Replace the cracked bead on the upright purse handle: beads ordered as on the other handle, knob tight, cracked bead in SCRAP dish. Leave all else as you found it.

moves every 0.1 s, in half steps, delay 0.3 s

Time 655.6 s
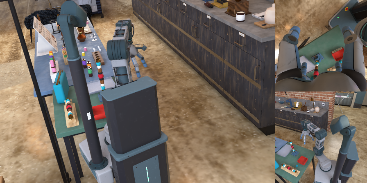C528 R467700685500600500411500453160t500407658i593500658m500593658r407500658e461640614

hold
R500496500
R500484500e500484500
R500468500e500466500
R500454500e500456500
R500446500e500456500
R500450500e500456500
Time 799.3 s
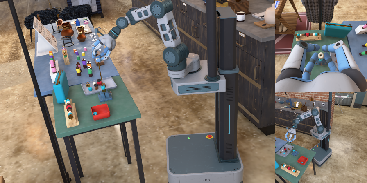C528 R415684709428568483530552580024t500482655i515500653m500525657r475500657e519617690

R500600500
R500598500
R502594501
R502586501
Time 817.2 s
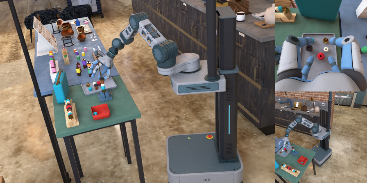C528 R401736754434571476524550583079t500451657i549500658m500550657r450500657e485646737

hold
R498522499t500511500i488500500m500489500r512500500
R498540496m500488500
R497544498t500512500i488500500m500488500r512500500
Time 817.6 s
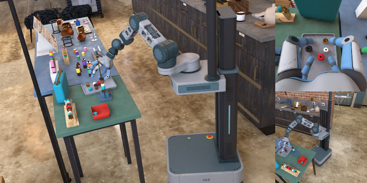C528 R401736754433571477525550583079t500451657i549500658m500550657r450500657e486646736

R500534500t500511500i489500500m500488500r512500500
R500518500t500504500i495500500m500496500r505500500
Rt500505500i495500500m500496500r505500500
Rt500501500i497500499m500497499r503500499
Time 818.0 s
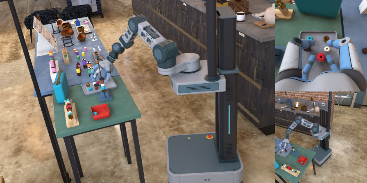C528 R401744754433571477525550583053t500464657i536500658m500537657r463500657e483650739

Rt500504498i493500497m500492497r508500497
Rt500506498i489500496m500488496r512500496
Rt500505498i491500496
R500500500r511500496
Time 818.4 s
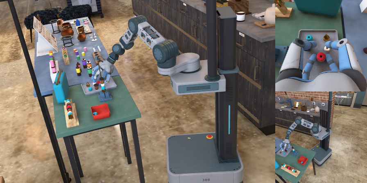C528 R401744754433571478525550583047t500468657i531500657m500535657r466500658e483650739

R502496501i498500499
R502476501
R501450498
R503424490
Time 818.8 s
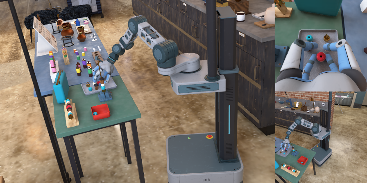C528 R401745753433571478525550583041t500474655i522500653m500533657r467500657e483650739

R506404479
R509396466500502500500
R512398456500504500500e537444435
R513402452e541450433
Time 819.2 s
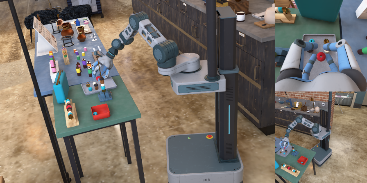C528 R401732752433571478525550583041t500474655i522500653m500533657r467500657e486644736

R514402450498502499500
R515402453498504499500
R515402453
R516400451500502500500
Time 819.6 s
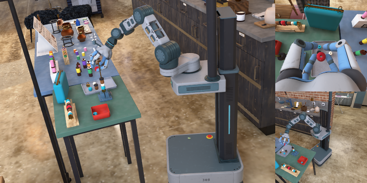C528 R404711743432571479527550582041t500474655i522500653m500533657r467500657e494632723

R514402450500502500500
R519414438500504500500
R521428425
R526452413500502500500
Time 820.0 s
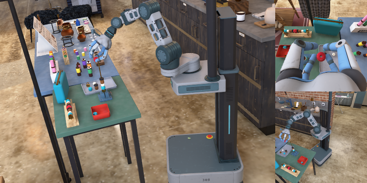C528 R408687732432571481529550582041t500474655i522500653m500533657r467500657e505620706

R525474410500502500500
R520500434
R511518463500502500500
R504518488
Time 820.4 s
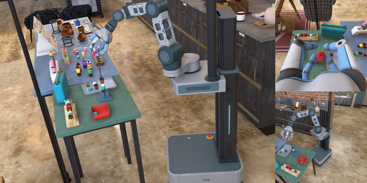C528 R412677717431571483531550581041t500474655i522500653m500533657r467500657e513617696

hold
hold
hold
R497508500
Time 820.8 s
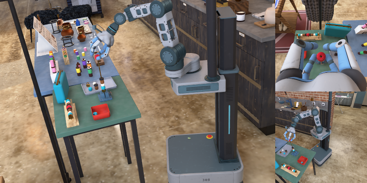C528 R414679709431570484532550580041t500474655i522500653m500533657r467500657e519616689

R497518500
R498526499
R500532500
R500556500
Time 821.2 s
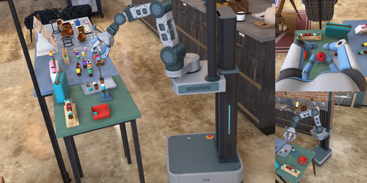C528 R414681709431571483532550581041t500474655i522500653m500533657r467500657e518616690

R500582500
R500600500
R500598500e469522524
R500578500e475524518
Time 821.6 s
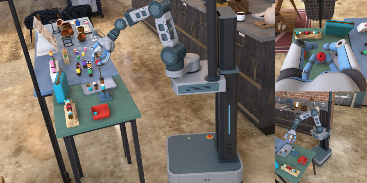C528 R414690709431571483532550580041t500474655i522500653m500533657r467500657e517616691

R503552500
R502524501
R500508500
hold
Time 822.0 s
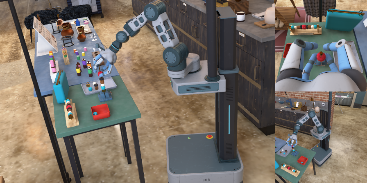C528 R414709709431570483532550581041t500474655i522500653m500533657r467500657e509621696

hold
hold
R502500501t500498500i502500501m500491497r508500497
R504500501t500491502i511500503m500500499r500500499
R512498504t500483502i521500504m500510500r490500500
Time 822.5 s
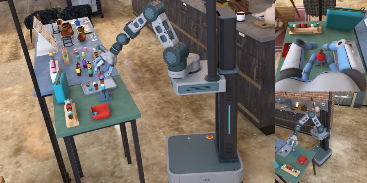C528 R414710709431571483532550581041t500474655i522500653m500533657r467500657e509621696

R526496506t500482502i523500503m500513500r487500500
R554492512m500513501r486500501
R572492522500498500500m500507501r492500501
R573504540498496499500r497500500
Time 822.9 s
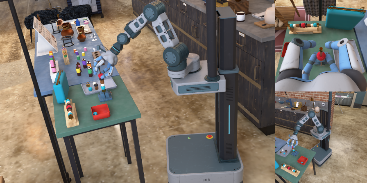C528 R416710709431571483532550581056t500462657i534500656m500538657r463500657e510621696

R557518560500494497500
R516528576r501500500
R477534584498496499500
R445540576498494499500
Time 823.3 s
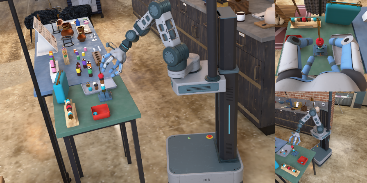C528 R430710716431570482531550581074t500453657i546500657m500547658r453500657e517619696

R428542565500496500500
R417542544502496501500e433552559
R411542531502496501500
R410542523
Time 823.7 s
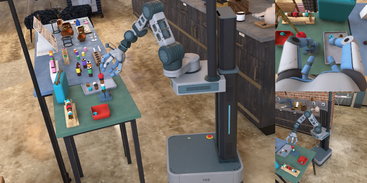C528 R424717732433571479528550582075t500453657i547500657m500547658r453500657e508624711

R414542521500498500500
R436538510
R460530502
R481516498
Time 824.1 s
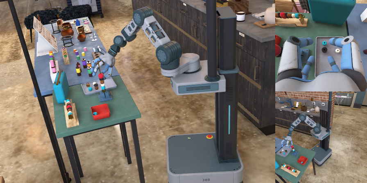C528 R405727739434571478526550583075t500453657i547500657m500547658r454500657e493634722

hold
hold
hold
hold
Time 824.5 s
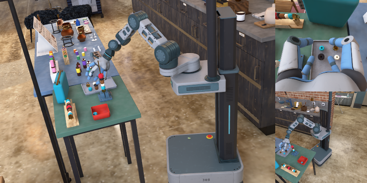C528 R398732739434571477525550583075t500453657i547500657m500547658r454500657e485641726

R500520500t500512500i489500500m500488500r512500500
R500540500m500487500
R498544499t500512500i489500500m500487500r512500500
R498534499t500512500i489500500m500487500r512500500
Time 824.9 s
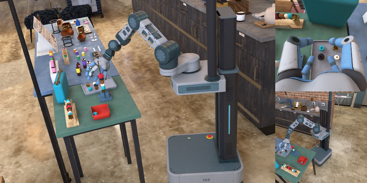C528 R398732739433571477525550583074t500454657i547500657m500547658r454500657e485640726

R500518500t500505500i489500500m500494500r505500500
Rt500505500i496500500m500494500r505500500
Rt500503500i495500500m500500499r499500499
Rt500503499i498500499m500494498r506500498
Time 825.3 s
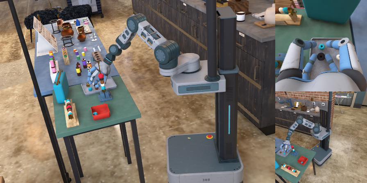C528 R397740739433571477525550583041t500471658i531500657m500531658r468500658e482645729

Rt500505498i493500497m500489496r511500496
Rt500506497i490500496m500485495r515500495
R500502500
R500498500i495500498m500486495
R500476500
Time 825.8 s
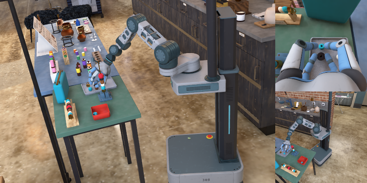C528 R397740739433571477525550583036t500475656i525500656m500530658r469500657e482645729

R500450497
R503420492
R507398485e539448457
R511390476500502500500
